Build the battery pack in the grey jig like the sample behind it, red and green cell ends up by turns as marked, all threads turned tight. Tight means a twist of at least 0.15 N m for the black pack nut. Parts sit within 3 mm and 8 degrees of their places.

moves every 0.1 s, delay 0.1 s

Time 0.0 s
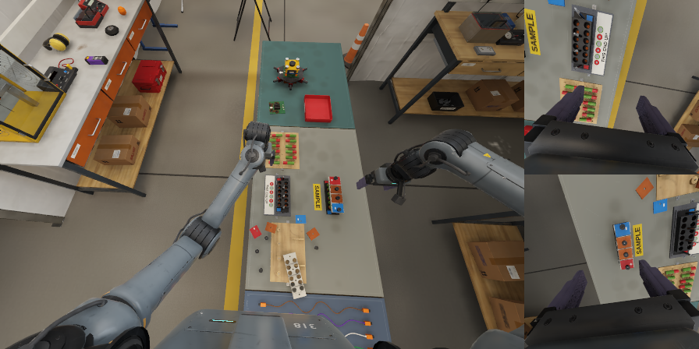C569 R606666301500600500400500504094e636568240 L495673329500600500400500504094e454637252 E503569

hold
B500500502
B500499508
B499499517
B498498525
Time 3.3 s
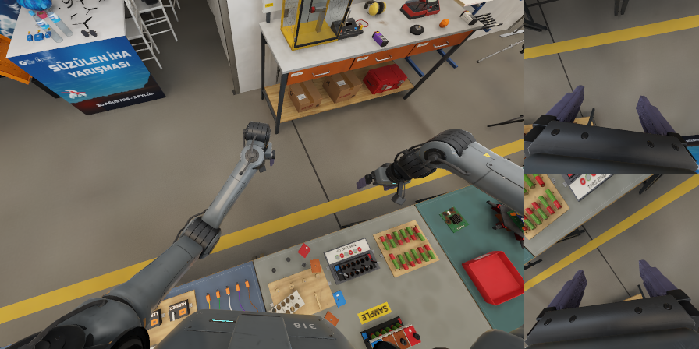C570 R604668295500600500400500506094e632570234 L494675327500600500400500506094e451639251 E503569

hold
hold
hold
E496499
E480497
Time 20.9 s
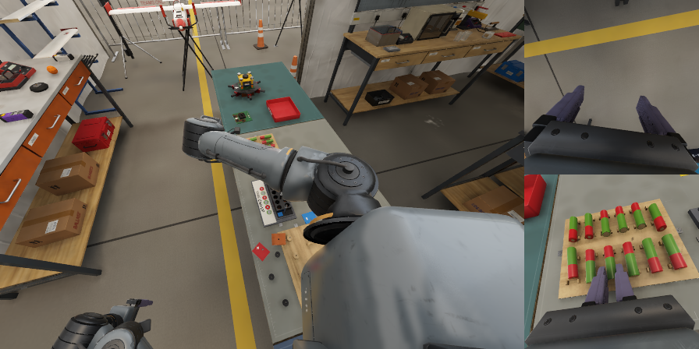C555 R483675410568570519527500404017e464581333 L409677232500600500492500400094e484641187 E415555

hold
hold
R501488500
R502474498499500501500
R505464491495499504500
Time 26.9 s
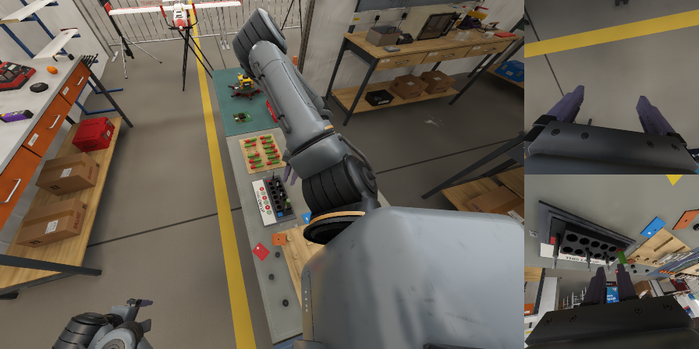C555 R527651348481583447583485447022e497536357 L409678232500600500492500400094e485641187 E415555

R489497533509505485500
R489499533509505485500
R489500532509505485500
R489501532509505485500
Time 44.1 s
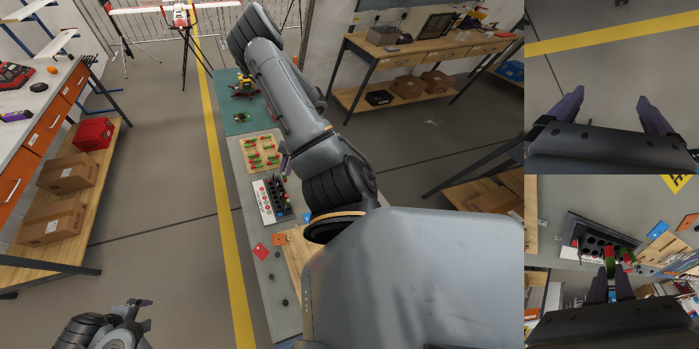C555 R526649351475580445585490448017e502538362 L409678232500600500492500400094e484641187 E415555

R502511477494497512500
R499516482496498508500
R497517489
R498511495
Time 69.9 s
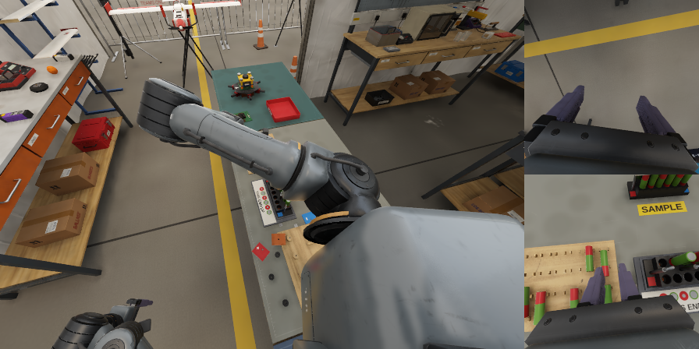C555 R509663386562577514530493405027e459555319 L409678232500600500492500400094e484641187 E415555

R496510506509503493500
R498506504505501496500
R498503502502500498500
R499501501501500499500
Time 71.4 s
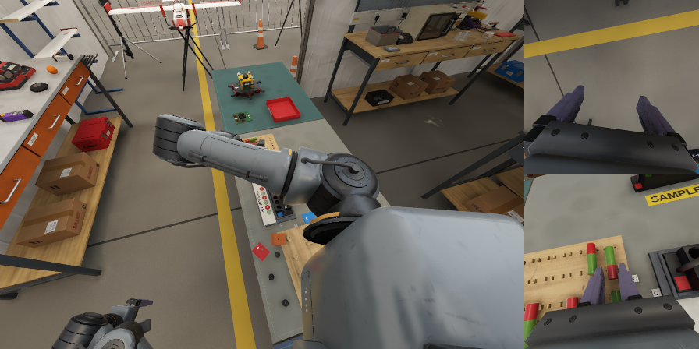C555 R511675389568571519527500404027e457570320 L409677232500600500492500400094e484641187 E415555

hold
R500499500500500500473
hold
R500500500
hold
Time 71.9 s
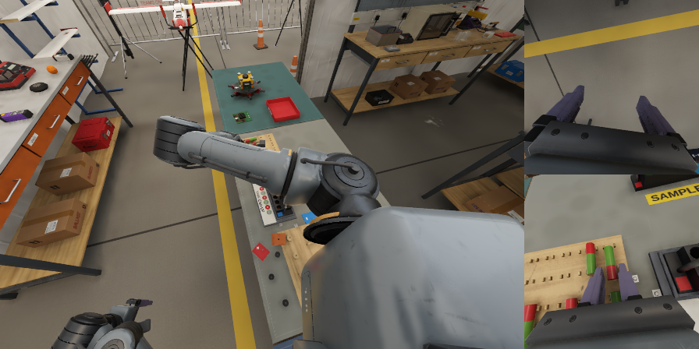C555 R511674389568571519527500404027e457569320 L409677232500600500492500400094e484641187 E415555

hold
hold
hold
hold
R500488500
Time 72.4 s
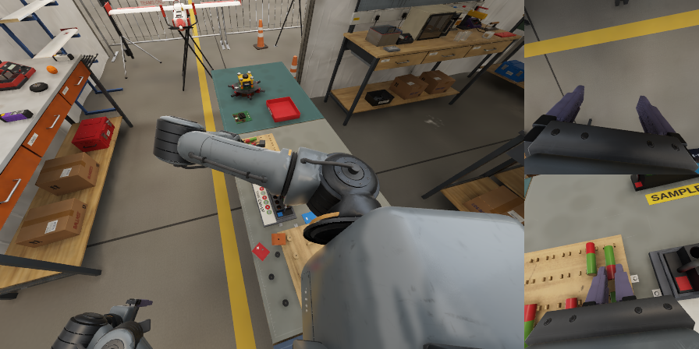C555 R511674389568571519527500404017e457569320 L409677232500600500492500400094e484641187 E415555

R500476499499500501500
R501473497495498504500
R503477493490497508500
R505486491487496510500
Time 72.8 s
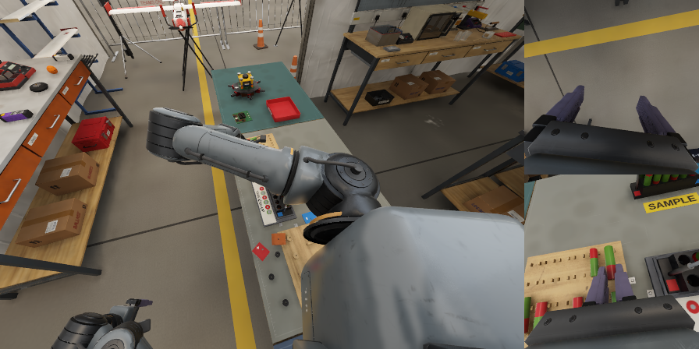C555 R511666389565574517528498404017e457562319 L409677232500600500492500400094e484641187 E415555

R505493491487496510500
R505496490487496510500
R504496490487495511500
R505496490487495512500
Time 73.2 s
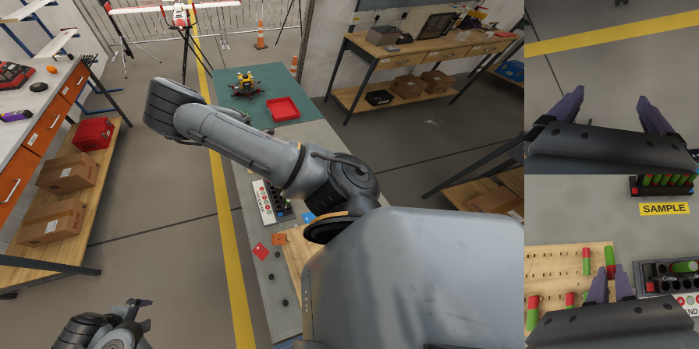C555 R513662384551586504537482409017e463549326 L409677231500600500492500400094e484641187 E415555

R505496491488495512500
R504495491488495511500
R503495490488495512500
R504495490488495512500
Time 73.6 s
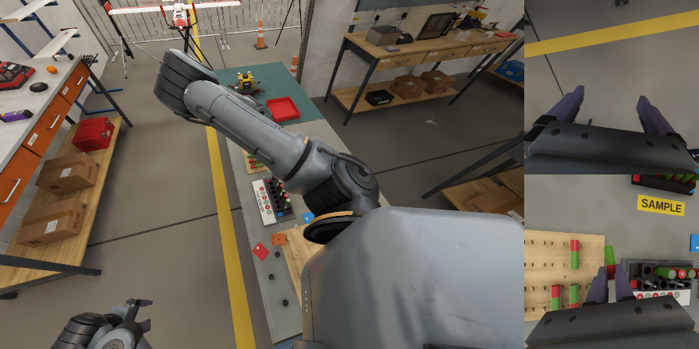C555 R515660380537593492546474415017e468544332 L409677232500600500492500400094e484641187 E415555

R505495491489494512500
R504495491489494513500
R504494490489495513500
R504494490490495513500
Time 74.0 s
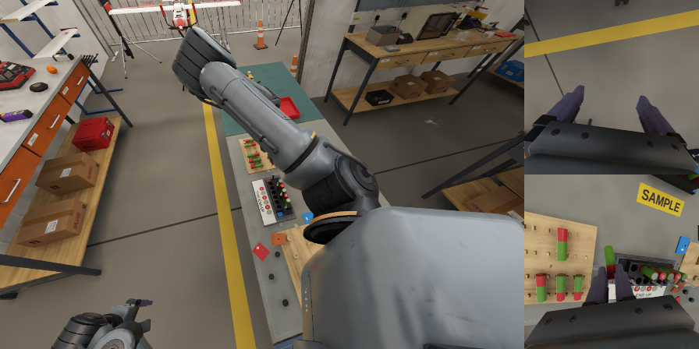C555 R517658375518595476560470426017e479539344 L409677232500600500492500400094e484641187 E415555

R504494491491495514500
R504494491491495514500
R504493491490494514500
R504493490491494514500
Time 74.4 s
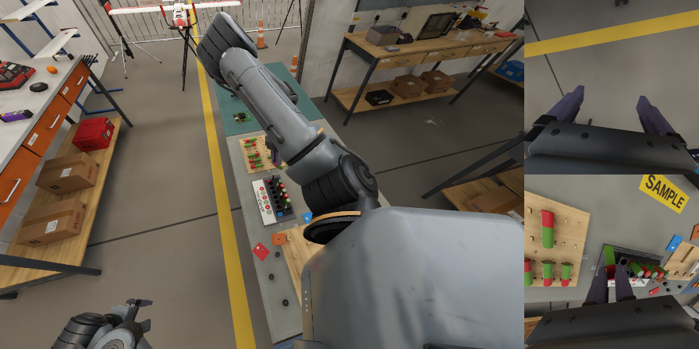C555 R519655371500593463572474435017e489537353 L409677232500600500492500400094e484641187 E415555

R504493490492495514500
R504493490491496515500
R504493491491496515500
R505493491492495515500
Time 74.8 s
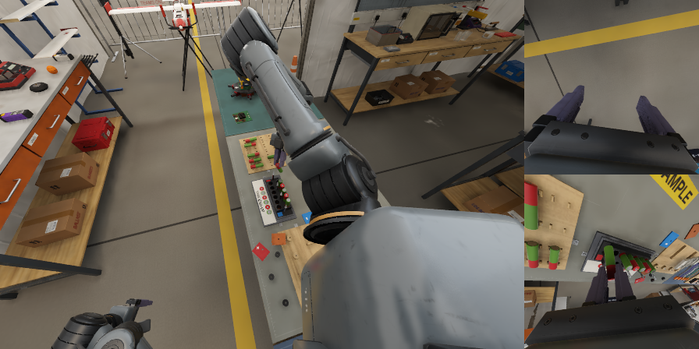C555 R521652367483585450581483444017e501538361 L409677232500600500492500400094e484641187 E415555

R504494491493495515500e531503516
R502499489493496515500e535502515
R501506487494497513500e533506514
R499512488496498508500e523506509
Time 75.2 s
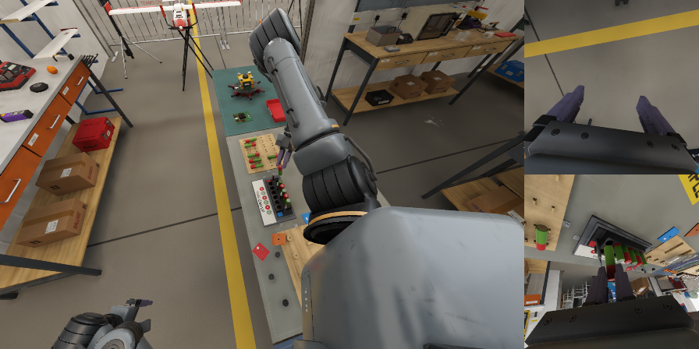C555 R522651362469574440587497451017e515541367 L409678232500600500492500400094e484641188 E415555

R497515491e511506505
R496511495
R498505498
R500502499
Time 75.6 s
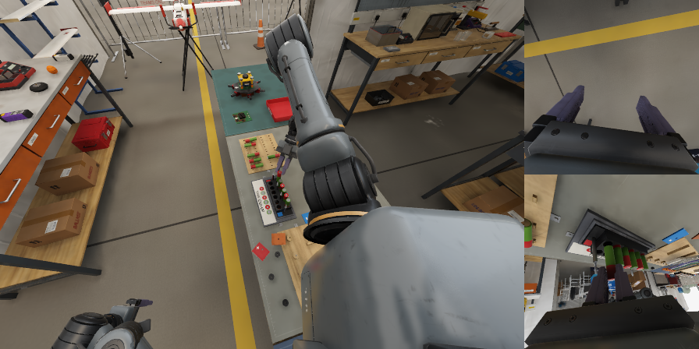C555 R521656359467571438588500453017e517542369 L409677232500600500492500400094e484641187 E415555

hold
hold
hold
hold
R500503500
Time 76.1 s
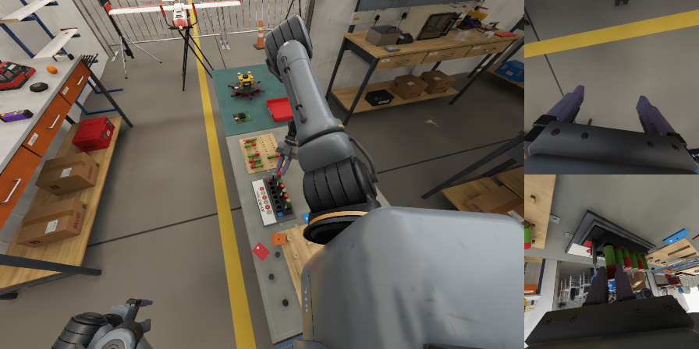C555 R521656358467571438588500453017e517542369 L409677232500600500492500400094e484641187 E415555

R500506499
R500508499
R500509500
R500511500
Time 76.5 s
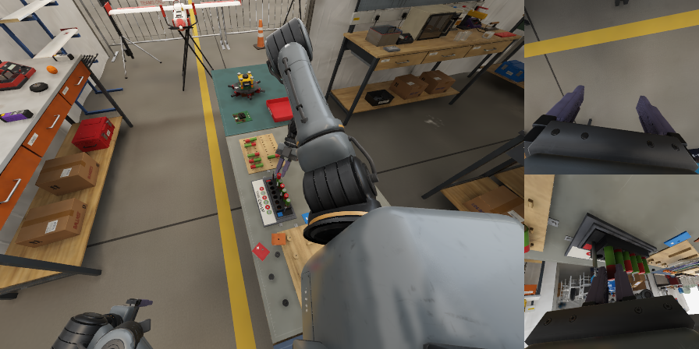C555 R521659358467571438588500453017e518545370 L409677232500600500492500400094e484641187 E415555

R500512500
R500507500
R500502500
hold
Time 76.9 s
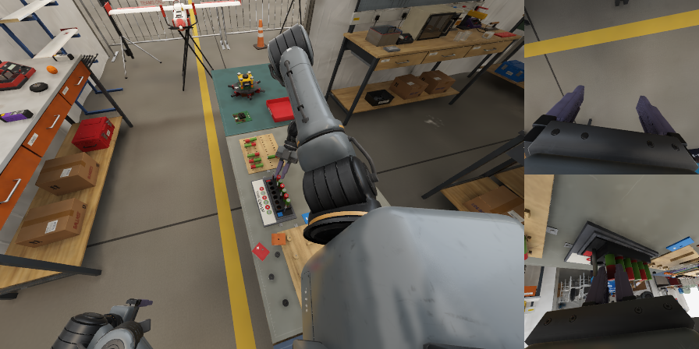C555 R521662358467571438588500453017e519547371 L409677232500600500492500400094e484641187 E415555

hold
R500501500500500500510
R500501500500500500505
hold
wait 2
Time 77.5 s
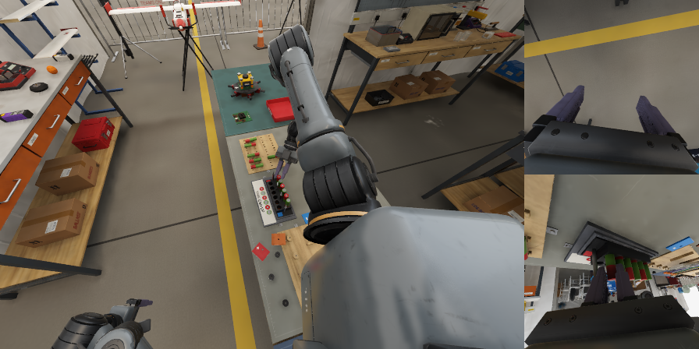C555 R521663358467571438588500453022e520547371 L409677232500600500492500400094e484641187 E415555

hold
R502494504
R505484510501500501500
R505481514503497504500
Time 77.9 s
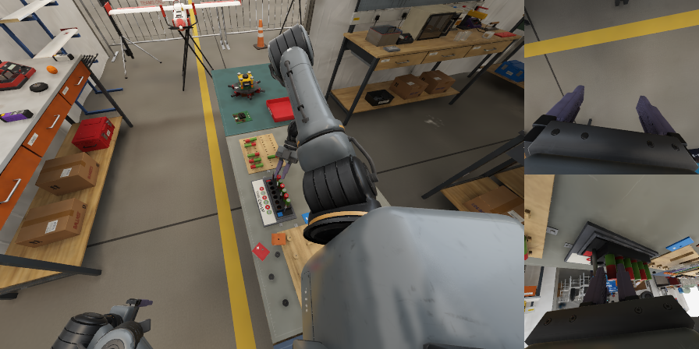C555 R522661359467571438588500453022e520545370 L409677231500600500492500400094e484641187 E415555

R502485514506493508500
R498493511508490511505
R496499508509489512500
R496502506509490512500
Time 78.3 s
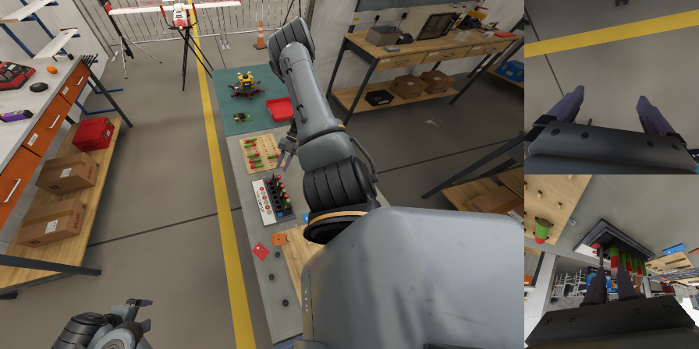C555 R522655365464572441592516464022e519544370 L409677232500600500492500400094e484641187 E415555

R496503506509490512500
R495503506510489512500e504500501
R495503506510489512500e508497501
R495503505509490511500e506499501
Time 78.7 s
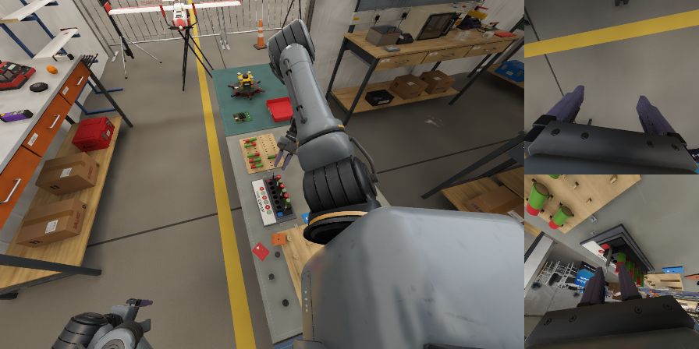C555 R520657368460574445591537483027e521544370 L409677232500600500492500400094e484641187 E415555

R496503505510490511500e503502501
R495503506511490511500
R495503506510490510500
R495503506510489510500
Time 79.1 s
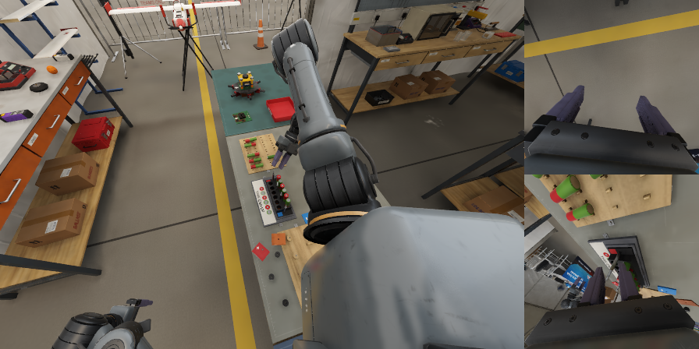C555 R518658370456575450585553504027e521545371 L409677232500600500492500400094e484641187 E415555

R495503505511489510500
R495503505511490510500
R495502505511489510500
R496502506511489510500e504501501
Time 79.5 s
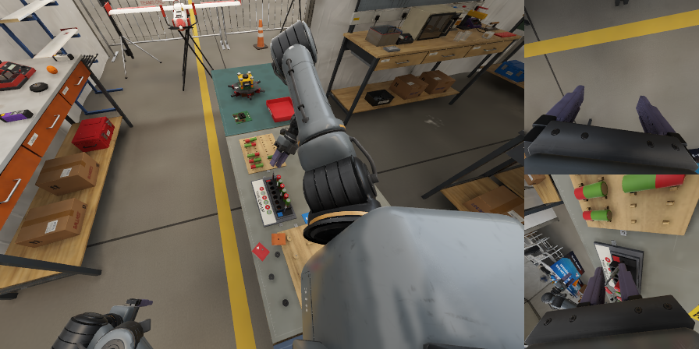C555 R516659373452575455573563527027e521546371 L409677232500600500492500400094e484641187 E415555

R496503506511490510500e509498501
R495503506511490509500e507499501
R495503505511489509500
R495503506512489509500
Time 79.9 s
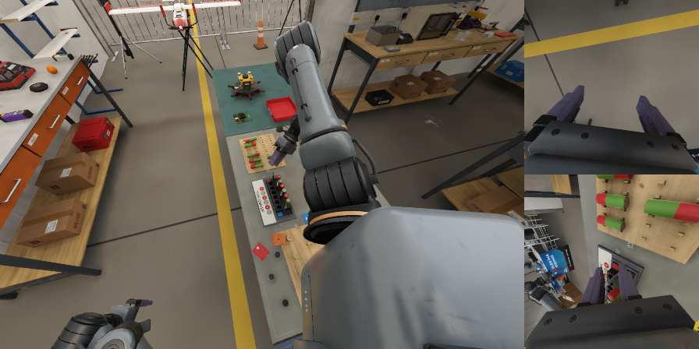C555 R513660375448575459557566549027e524546371 L409677232500600500492500400094e484641187 E415555

R495503506512489509500
R495502505512489508500
R495502506512490508500
R496503506512490508500
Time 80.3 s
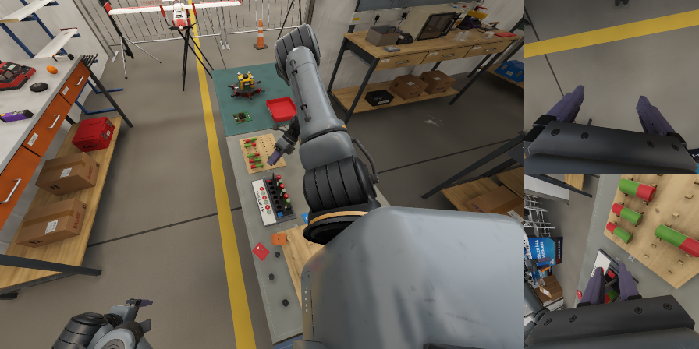C555 R511662377445575464539561569027e523547372 L409677232500600500492500400094e484641187 E415555

R496503506512489508500
R496503505512489508500
R495502505513490508500
R495502506513490508500
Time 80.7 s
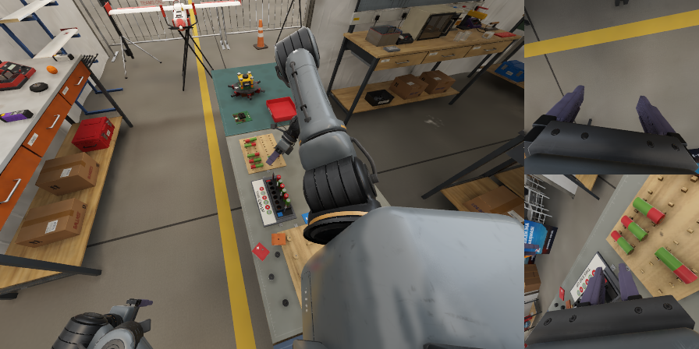C555 R509663380441574468519551584027e524549372 L409677232500600500492500400094e484641187 E415555

R495503506513489507500
R495503506513489507500
R495502506513490507500
R496502505513490506500e505501501
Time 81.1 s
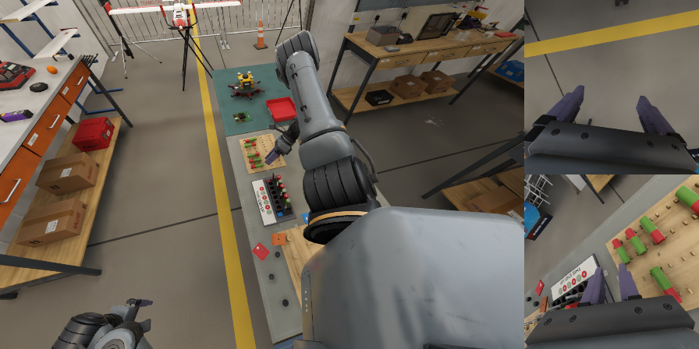C555 R507664383437573473499534594027e524551373 L409677232500600500492500400094e484641187 E415555

R496503505513490506500e509499501
R495503506513490506500e508500501
R496502506514490506500
R496501505512491506500
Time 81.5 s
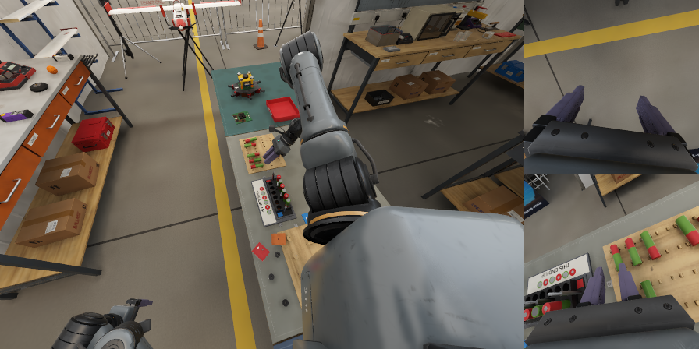C555 R505665385434572478482513597027e527551373 L409677232500600500492500400094e484641187 E415555

R497502503508494504500
R498501502505497502500
R499500501502498501500
hold
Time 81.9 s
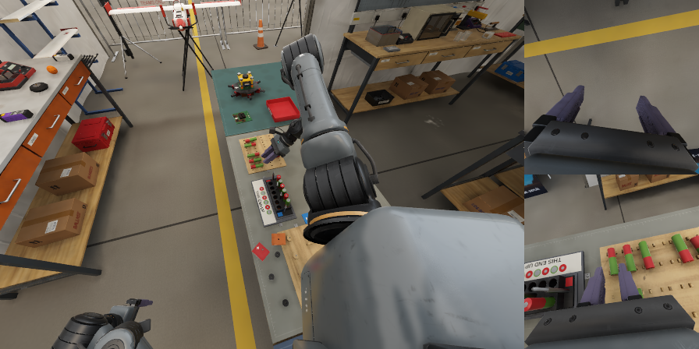C555 R504666386432571481473501596027e528552373 L409677232500600500492500400094e484641187 E415555

R500500500500500500500
hold
hold
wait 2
R496511499501500500500
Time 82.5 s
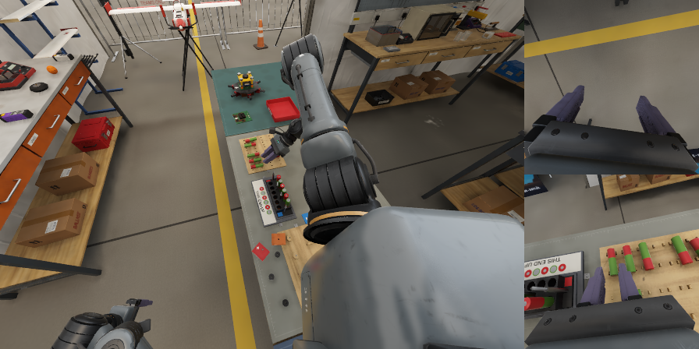C555 R504666386432571480473500596027e528552373 L409677232500600500492500400094e484641187 E415555

R493521499
R492521498
R493516498
R495509499
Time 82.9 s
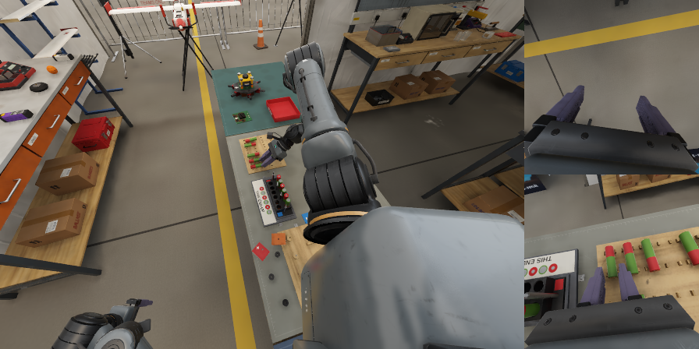C555 R501674386432571481473500596027e531557375 L409677232500600500492500400094e484641188 E415555

hold
hold
R500500500500500500473
hold
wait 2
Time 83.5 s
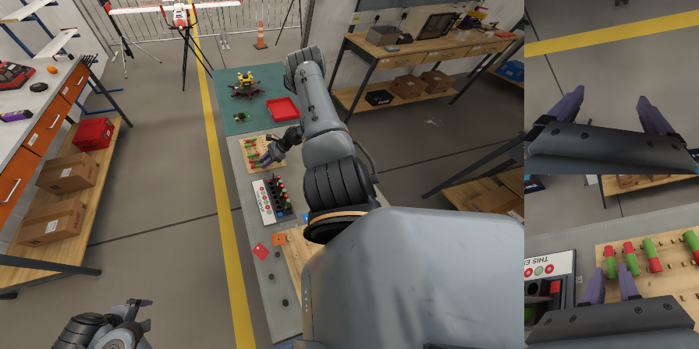C555 R500675386432571481473500596024e531557375 L409677232500600500492500400094e484641187 E415555

hold
hold
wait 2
R500487500
R500474499500501499500
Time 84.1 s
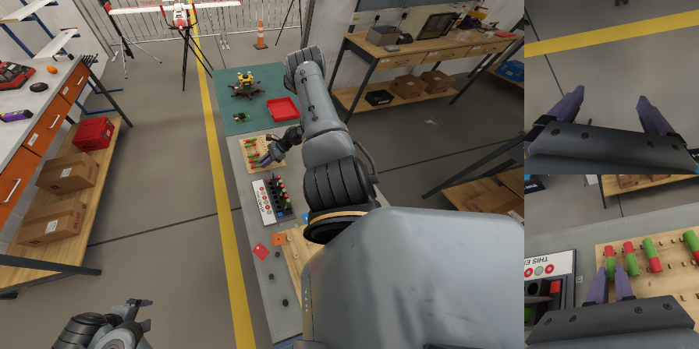C555 R500673386432571481473500596017e530556374 L409677231500600500492500400094e484641187 E415555

R501464494498502495500
R502460487495503490500
R504463482494503486500
R505468479494504484500
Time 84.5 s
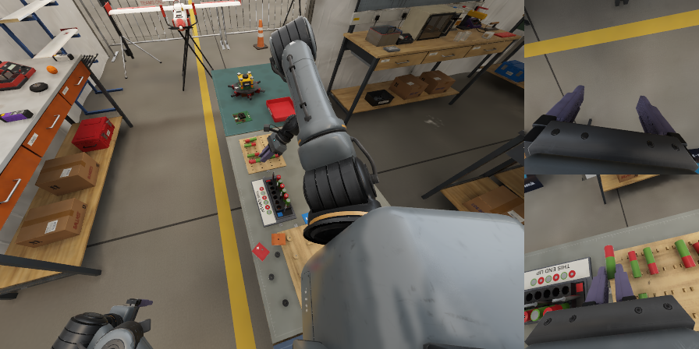C555 R501656381442579480478508597017e516538367 L409677232500600500492500400094e484641187 E415555

R506473479494504483500
R505477479493504484500
R505482479494505484500
R506484479495505483500
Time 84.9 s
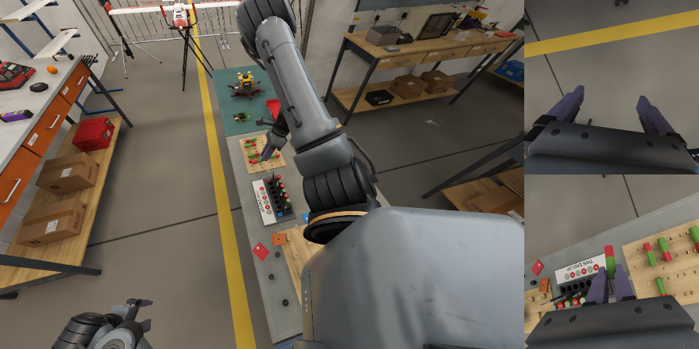C555 R504646372461589476488521597017e501525353 L409677232500600500492500400094e484641187 E415555

R505486479495505483500e473483468
R505488480495505483500e475486468
R506490480496505483500
R506491479497506483500
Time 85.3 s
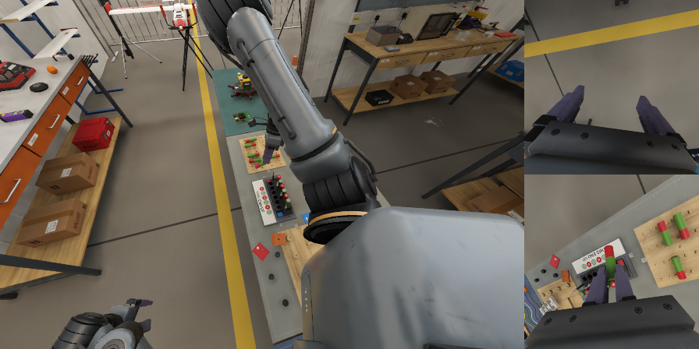C555 R507641362483595473503528596017e489519339 L409678232500600500492500400094e484641187 E415555

R505492479497506483500
R505494480497505483500
R506495480498505483500
R506497480498505483500
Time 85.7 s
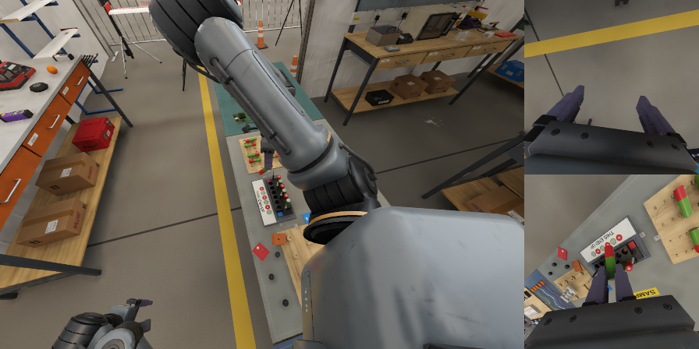C555 R509637353506595470519529594017e478519324 L409677232500600500492500400094e484641187 E415555

R506499480499506483500
R505500480499506483500
R505501480499505483500e485508477
R505503480500505483500e486509479
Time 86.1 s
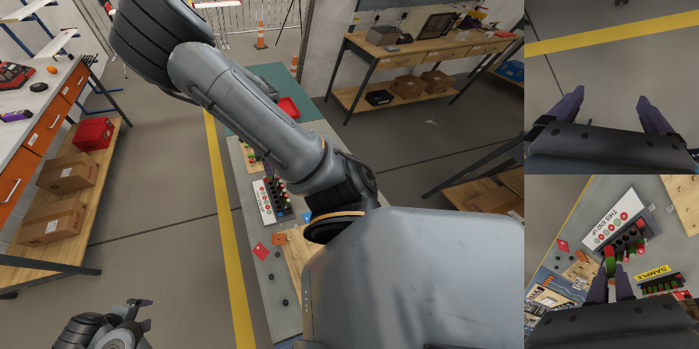C555 R512637344527590467534523591017e471523313 L409677232500600500492500400094e484641187 E415555

R505506479501505483500e486513480
R506510480501505483500
R506514480501505483500
R505517480501504483500
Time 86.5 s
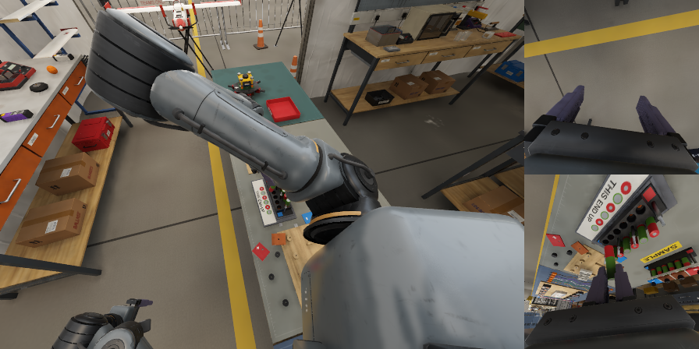C555 R514642335548581465545511588017e464530306 L409677232500600500492500400094e484641187 E415555

R507523480501503484500
R509527482501503487500
R509525487501502493500
R508520493
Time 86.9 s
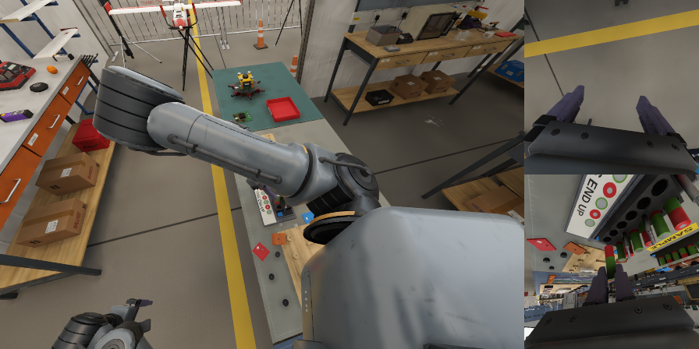C555 R518653328561571464550500587017e458542305 L409677231500600500492500400094e484641187 E415555

R504512497500500500500
R501505499
R500502500
hold
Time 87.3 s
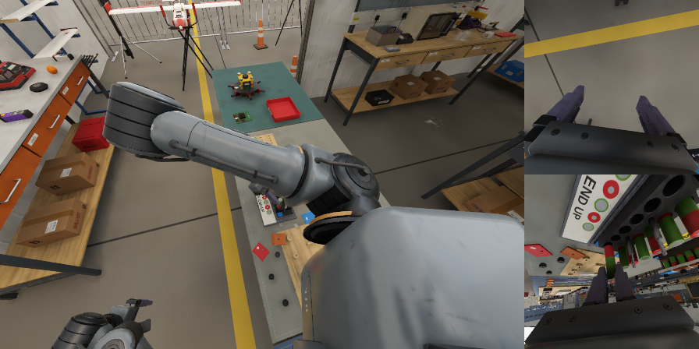C555 R519656327561571464550500587017e457545306 L409677232500600500492500400094e484641187 E415555

hold
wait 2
R500502500500501499500
R501504500
R501506500
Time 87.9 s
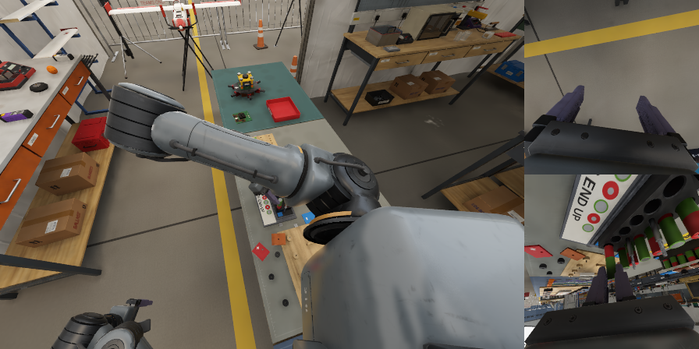C555 R519657327561570464551500586017e457546307 L409677232500600500492500400094e484641187 E415555

R500509500
R500511500e499507506
R500512500e499508506
R500508500e499506503
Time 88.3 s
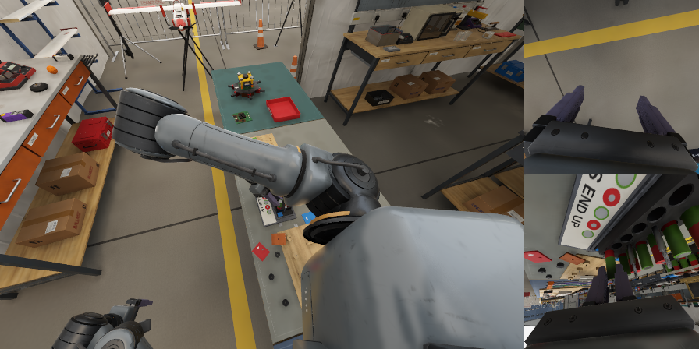C555 R519661327561570464551500586017e457549308 L409677232500600500492500400094e484641188 E415555

Re500502502
hold
hold
R500500500500500500510
R500500500500500500505
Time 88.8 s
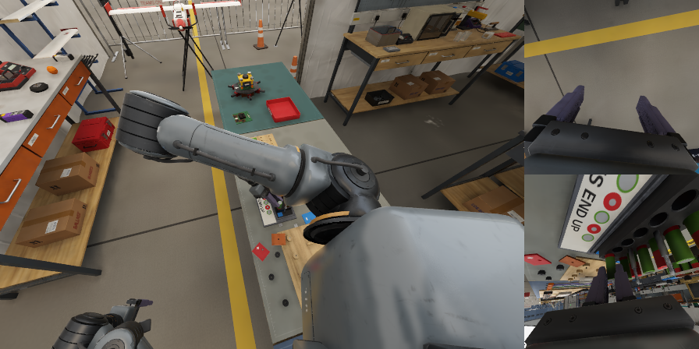C555 R519663327561570464551500586017e457551310 L409678232500600500492500400094e484641187 E415555

hold
hold
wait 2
R499498501
R494490505
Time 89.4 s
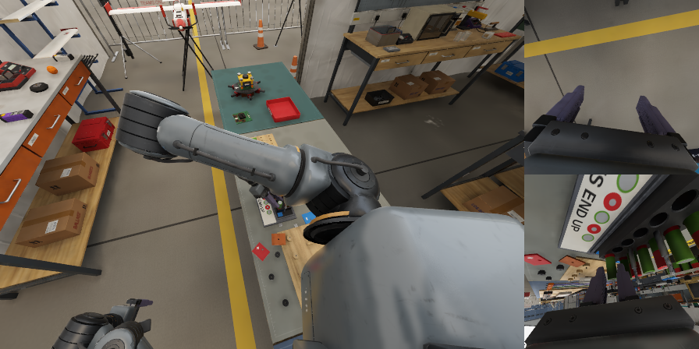C555 R519662327561570464551500586022e457550310 L409678232500600500492500400094e484641188 E415555

R488481511499499502500
R485477521499498508500
R486479530499497513505
R490484534498496516500
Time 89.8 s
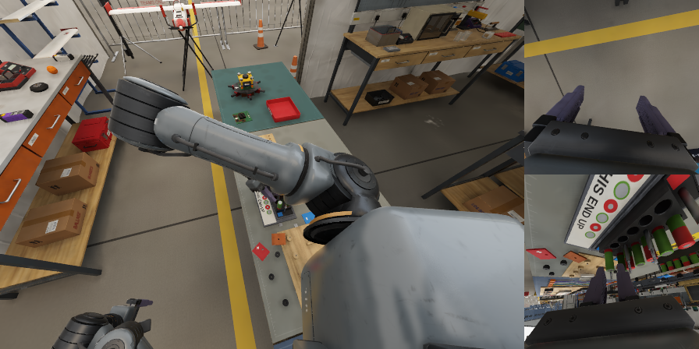C555 R514654334556575464549505587022e460541311 L409678232500600500492500400094e484641188 E415555

R492490534498495517500
R493494534499495518500
R493496534499495518500e518487529
R493498533499495517500
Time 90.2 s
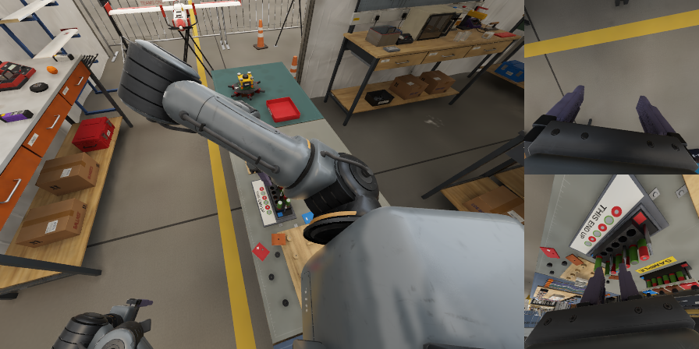C555 R510650349537586466539519590027e467535322 L409678231500600500492500400094e484641187 E415555

R493500533500495517500
R492501533501495518500
R492502534501495518500
R493502534501494518500
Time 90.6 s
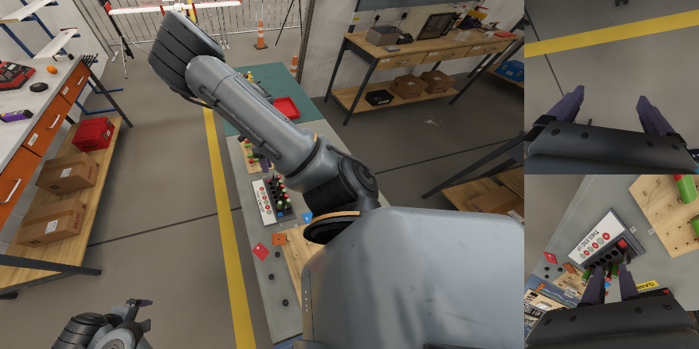C555 R507650364516593468525528593027e476532336 L409677232500600500492500400094e484641187 E415555

R493503534502494517500
R492504534502495517500
R492505534502495518500
R492505534503494518500e534505531
